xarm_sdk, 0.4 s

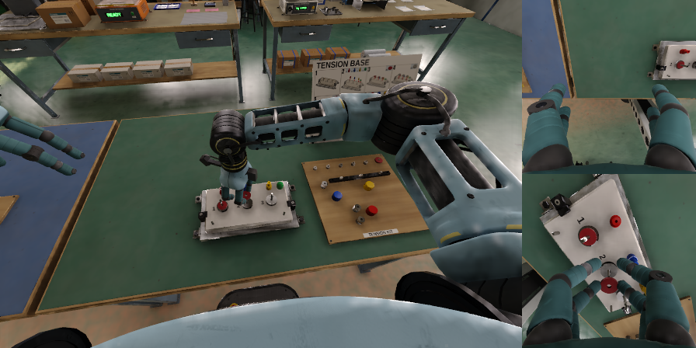R 398 16 101, 0 0 -100, 90 -45 0, 19, tips 19 -18 131, 19 18 131, -19 19 131, -19 -19 131. L 378 362 310, 0 0 -100, 0 -100 0, 112, tips 19 66 131, 19 -66 131, -19 -66 131, -19 66 131. Base. Camera 125 -8 568, 57 -8 -82, -13 -99 0
right.set_servo_cartesian([398.1, 16.1, 100.9, -179.9, 0.2, 63.6])
right.set_gripper_position(147)
right.move_thumb(18.6, -17.6, 131.1)
right.move_index(18.6, 18.0, 130.8)
right.move_middle(-18.6, 18.8, 131.1)
right.move_ring(-18.6, -18.9, 131.3)
left.set_servo_cartesian([378.3, 362.3, 310.3, 180.0, 0.1, 0.0])
left.set_gripper_position(850)
left.move_thumb(18.6, 66.1, 131.0)
left.move_index(18.6, -66.1, 131.0)
left.move_middle(-18.6, -66.1, 131.0)
left.move_ring(-18.6, 66.1, 131.0)
base.move(0.0, 0.0, 0.0)

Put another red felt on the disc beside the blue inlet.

right.set_servo_cartesian([397.7, 14.4, 90.7, -179.9, 0.2, 63.6])
right.set_gripper_position(149)
right.move_thumb(18.6, -17.8, 131.2)
right.move_index(18.6, 18.4, 130.9)
right.move_middle(-18.6, 9.9, 128.1)
right.move_ring(-18.6, -8.9, 128.2)
left.set_servo_cartesian([378.3, 362.1, 310.4, 180.0, 0.1, 0.0])
base.move(-0.1, -0.2, 0.0)
